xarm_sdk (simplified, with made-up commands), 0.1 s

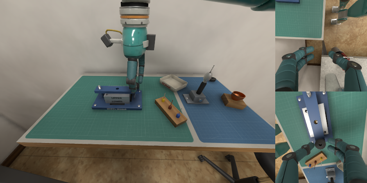R 430 6 76, -2 0 -100, 98 -18 -2, 35, tips 0 -27 146, 12 25 147, -12 25 147. L 296 308 132, 0 0 -100, -100 3 0, 38, tips 0 28 145, 12 -27 147, -12 -27 147. Base. Head 0 40. Camera 193 0 241, 76 0 -64, 0 -100 0
right.set_servo_cartesian([430.2, 6.5, 75.6, -179.1, -0.1, 79.8])
right.set_gripper_position(234)
right.move_thumb(0.0, -26.8, 145.6)
right.move_index(11.5, 25.1, 146.5)
right.move_middle(-11.5, 24.8, 146.6)
left.set_servo_cartesian([296.0, 307.6, 131.5, -179.8, -0.1, -91.7])
left.set_gripper_position(257)
left.move_thumb(0.0, 28.4, 145.0)
left.move_index(11.5, -26.9, 146.5)
left.move_middle(-11.5, -26.9, 146.7)
base.move(0.0, 0.0, 0.0)
head.move(0.0, 40.2)

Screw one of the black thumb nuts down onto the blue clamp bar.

right.set_servo_cartesian([429.5, 6.6, 75.9, -179.1, -0.6, 106.9])
right.set_gripper_position(233)
right.move_thumb(0.0, -26.3, 145.8)
right.move_index(11.5, 25.3, 146.5)
right.move_middle(-11.5, 24.9, 146.5)
left.set_servo_cartesian([296.0, 307.5, 131.3, -179.9, -0.1, -91.7])
left.set_gripper_position(258)
left.move_thumb(0.0, 28.1, 145.0)
left.move_index(11.5, -27.0, 146.4)
left.move_middle(-11.5, -26.9, 146.6)
base.move(0.1, 0.0, 0.0)
